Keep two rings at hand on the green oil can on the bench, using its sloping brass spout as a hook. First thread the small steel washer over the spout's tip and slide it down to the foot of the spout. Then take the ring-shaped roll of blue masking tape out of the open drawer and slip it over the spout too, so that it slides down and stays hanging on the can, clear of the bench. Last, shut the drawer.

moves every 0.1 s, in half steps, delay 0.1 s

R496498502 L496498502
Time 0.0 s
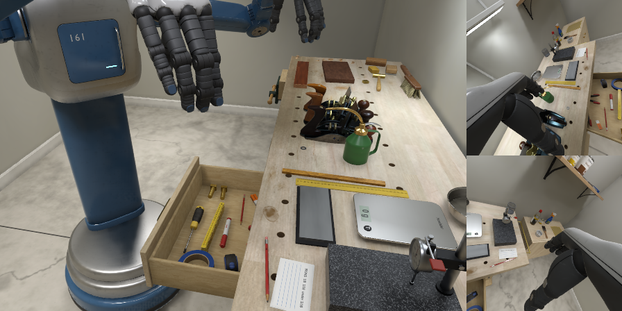C532 R482548387499600500557501418136t521485675i530648677m506649678r482650673l460647646e362535400 L542562536499600500444499583136t521516675i530351677m506351678r482350673l460353646e519572646

Li499500500m500502500
Li497500500m500528498r500515502l500503502
L497496500i494500500m500562479r500559491l502531509
Li493500499m502578446r502584458l509576494
Lm503557439r504572424l511587455
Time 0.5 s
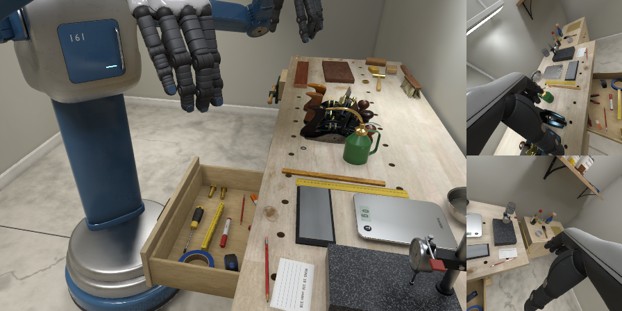C532 R482548387499600501557501418136t521485675i530648677m506649678r482650673l460647646e362535400 L542562536499600500444499583119t521516675i525352677m505398667r482390671l461372653e519572646

Lm503525455r502534433l507556431
Lm501505482r501507463l502517447
Lm500502491r501500491l500499480
Li499499500m500500494r501500497l500499495
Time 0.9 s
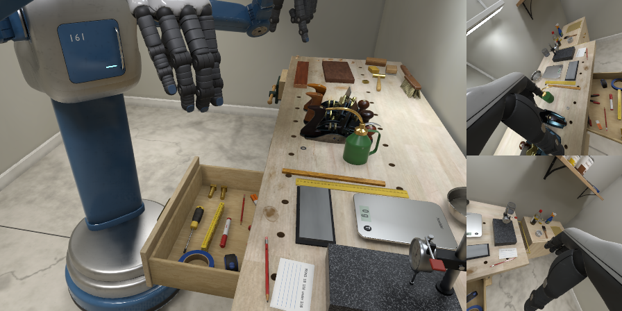C532 R482548387499600500557501418136t521485675i530648677m506649678r482650673l460647646e362535400 L542562536499600500444499583097t521516675i522357678m509438611r485443596l469446588e519572646

L498510496t500497501i499502500m500500495l501499497
L502528489500504500500t500493501i500506500
L508554477500506500500t500490501i500509500
L514576467499508499500t500489501i500510500
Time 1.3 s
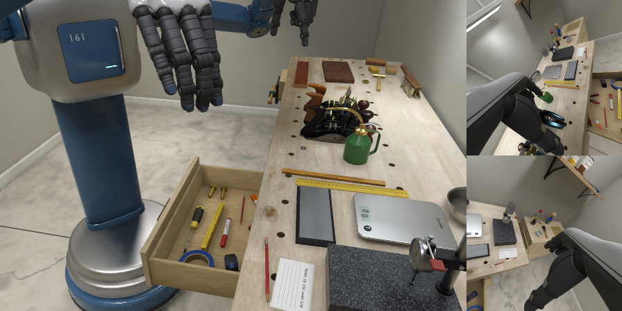C532 R482548387499600500557501418136t521485675i530648677m506649678r482650673l460647646e362535400 L542566534499600500446499584090t522511676i521361678m509438606r486443594l470445585e519573646

L517592461500508497500t500490500i500510500
L518594460499510499500t500489500i500510500
L517594458499510499500t500489500i500510500e490514507
L517594458497510497500t500489500i500511500e492506509
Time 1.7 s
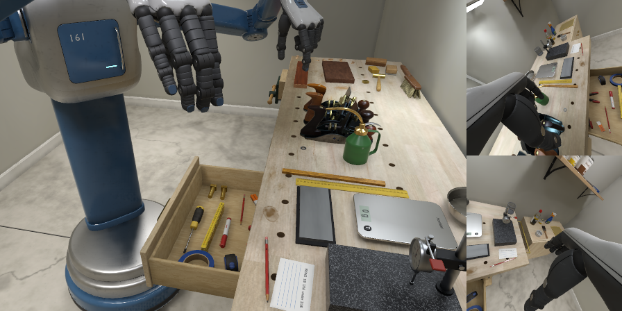C532 R482548387499600500557501418136t521485675i530648677m506649678r482650673l460647646e362535400 L547584526499600501451498587069t522497677i521374678m509438606r486443594l470445585e517578646

R494496500 L517596461497508497500t500489500i500511500
L515596463497506497500t500490500i500511494
L516596465t500491499i500511488
L514596467497502497500t500491493i501510482
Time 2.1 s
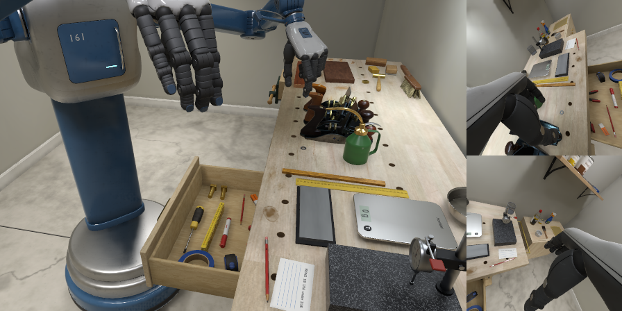C532 R482548387499600500557501418136t521485675i530648677m506649678r482650673l460647646e362535400 L550604518499600502456498590049t522484677i522390675m509438606r486443594l470445585e516578647

L513598471t500490486i502509484
L513600474t500492486i502509491
L513600480t500497493i502509497e506492497
L511596485t501497492i501506499e505496494
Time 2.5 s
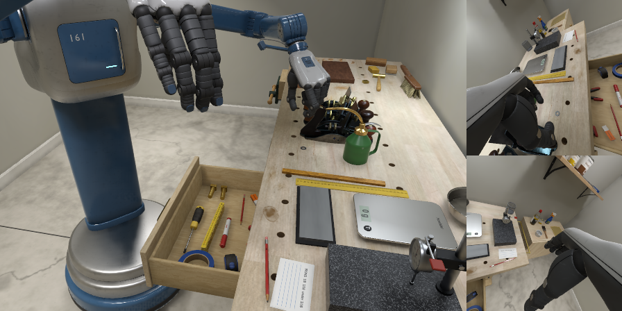C532 R482548387499600500557501418136t521485675i530648677m506649678r482650673l460647646e362535400 L554624512499600502457498590031t522472663i524402657m509438606r486443594l470445585e517577646

L510578493t502494492i501506499e504498496
L506554497t501491493i500504500e503500497
L503528500t501490497
Lt501491499i500502500
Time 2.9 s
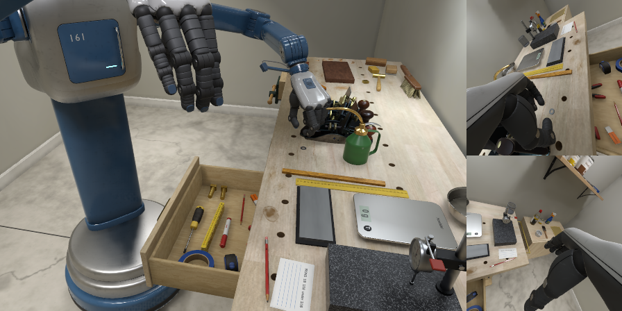C532 R482548387499600500557501418136t521485675i530648677m506649678r482650673l460647646e362535400 L556639510499600501457499590020t523465655i525408657m509438606r486443594l470445585e518576646

Lt501496500
Lt500498500
Lt500498500
Lt500501499i500503499
Lt501497498i501506498m500500497r500499497l500500497
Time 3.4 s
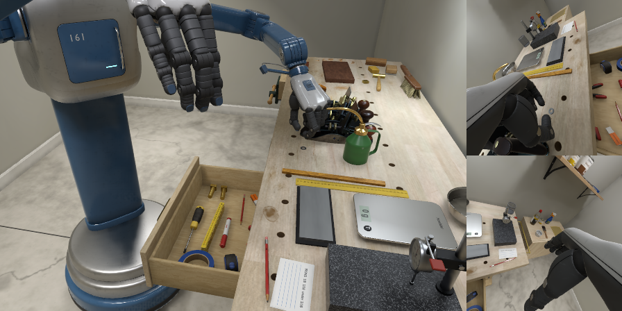C532 R482548387499600500557501418136t521485675i530648677m506649678r482650673l460647646e362535400 L556640510500600500456500590013t524458655i525409657m509438605r486443594l470445585e518577646

L496494502t500501500i500501500m500499500r500499500l500500499
L493494502t500499501i500499501m500500501r500500501
Li499497501l500500501
L496496502
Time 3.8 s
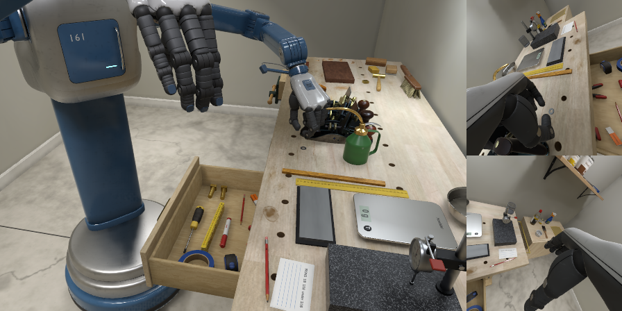C532 R482548387499600501557501418136t521485675i530648677m506649678r482650673l460647646e362535400 L556640510500600500456500590012t524458655i525411657m509438605r486443593l470445584e518577646

hold
hold
L499508499
L501520493
L505534488
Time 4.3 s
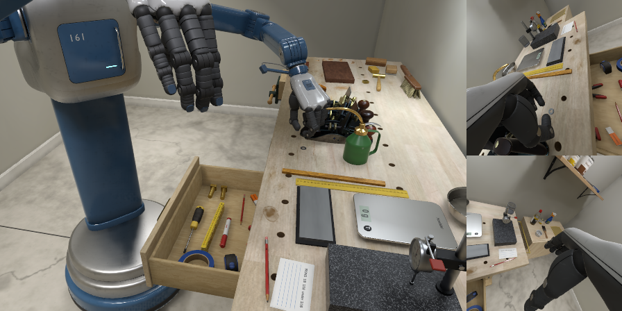C532 R482548387499600500557501418136t521485675i530648677m506649678r482650673l460647646e362535400 L556640510500600500456500590012t524457655i525410657m509438606r486443594l469445584e518577646

L509540487
L505538491
L501526496
L497518497
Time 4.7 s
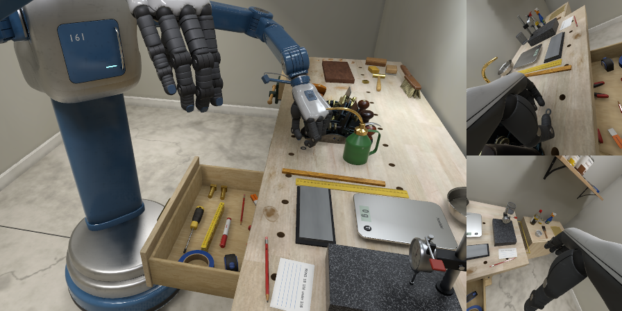C532 R482548387499600500557501418136t521485675i530648677m506649678r482650673l460647646e362535400 L558648508500600501456499590012t524457655i525410657m509438606r486443594l469445584e521575643

L499512499
L497510500499500499500
L499506501
hold
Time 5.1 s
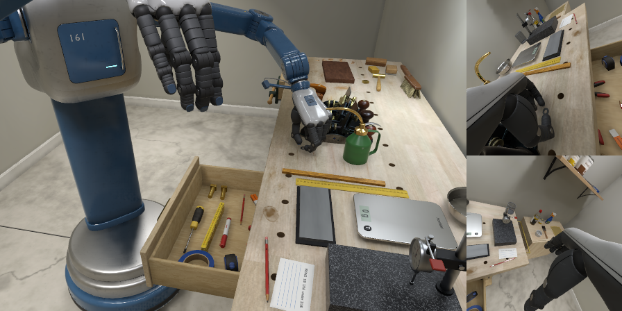C532 R482548387499600500557501418136t521485675i530648677m506649678r482650673l460647646e362535400 L558652507500600500456500590012t524457655i525410657m509438606r486443594l469445584e521577642

hold
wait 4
L496496504
hold
hold
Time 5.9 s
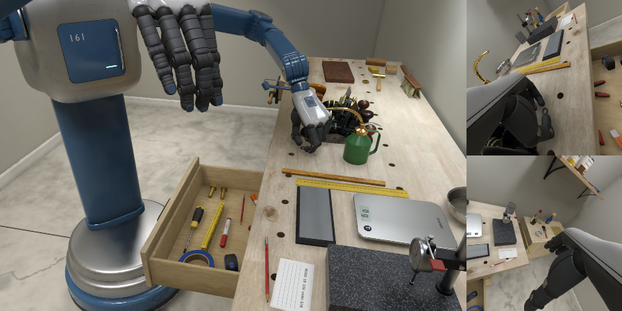C532 R482548387499600500557501418136t521485675i530648677m506649678r482650673l460647646e362535400 L558652507500600500456500590012t524457655i525410657m509438606r486443594l469445584e520578642

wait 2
L497498503
L497500503
hold
L496500502
hold
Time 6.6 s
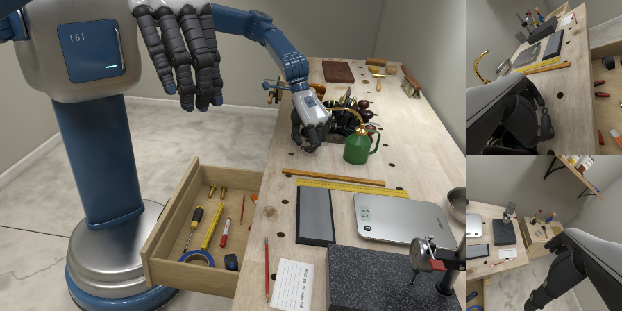C532 R482548387499600500557501418136t521485675i530648677m506649678r482650673l460647646e362535400 L558653507500600500456500590012t524457655i525410656m509438606r486443594l469445584e520578642

hold
hold
Lt500495500i500503501
Lt500494500i501504501
Li501505501
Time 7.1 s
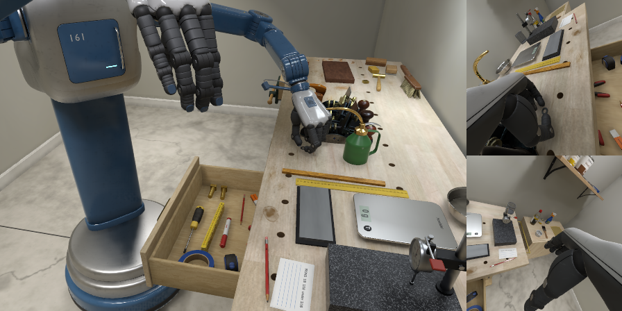C532 R482548387499600500557501418136t521485675i530648677m506649678r482650673l460647646e362535400 L558653507500600500456500590009t524455655i525411656m509439605r486443594l469445584e520578642

Lt500497500i501505500
Lt500498500i500505500
Lt500498500i500505500
Lt500501499i500501500
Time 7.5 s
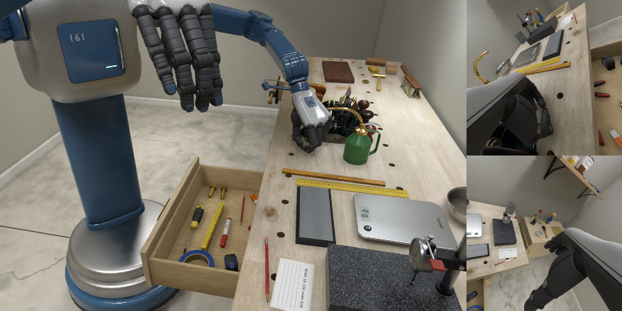C532 R482548387499600500557501418136t521485675i530648677m506649678r482650673l460647646e362535400 L558653507500600500456500590002t524451655i526416657m509439605r486443594l469445584e520578642

Lt500499498i500502499m500500498r500500498l501500499
Lt500497498i500503498m500501495r500500496l501499496
Li500504499r500500496
Lt500496499m500500495r500500496l501499496
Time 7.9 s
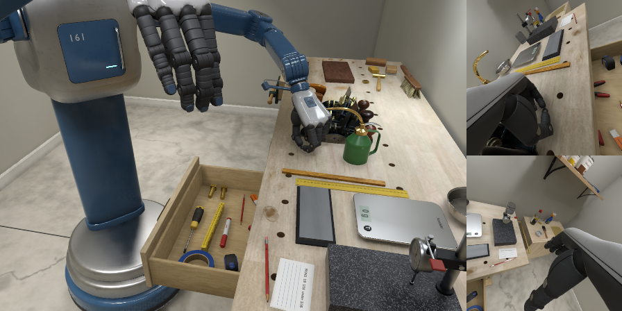C532 R482548387499600500557501418136t521485675i530648677m506649678r482650673l460647646e362535400 L558653507500600500456500590003t524452655i526417656m509439602r486443591l470444582e520578642

Lm500500495r500500496l501499497
Lr500500496l500499497
Lm500500496r500499496l500499497
Lm500499496r500499496l500499497
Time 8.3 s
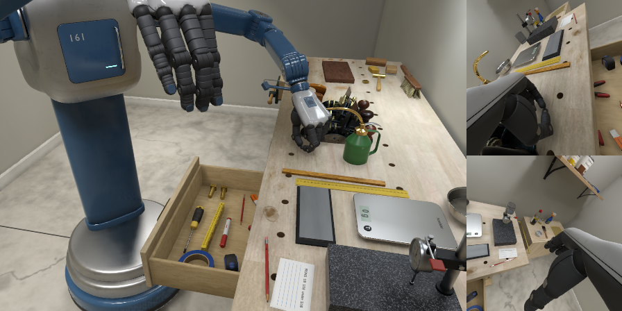C532 R482548387499600500557501418136t521485675i530648677m506649678r482650673l460647646e362535400 L558653507500600500456500590002t524452655i525417657m509439597r486443586l470443578e520578642

hold
Lm500499497r499499497l500499498
hold
L496494504
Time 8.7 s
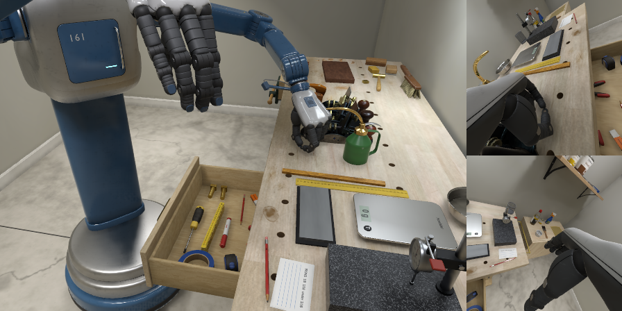C532 R482548387499600500557501418136t521485675i530648677m506649678r482650673l460647646e362535400 L558653507500600500456500590003t524452655i525417657m509438592r486442583l469441575e520578642

L496486504m500499499r500498499
L496474502i501503498m500499500
L493458499501502496500t500497499i500502499m500500502r500499501l501501501
L486440498502504491500m500500503r500500502l501501502
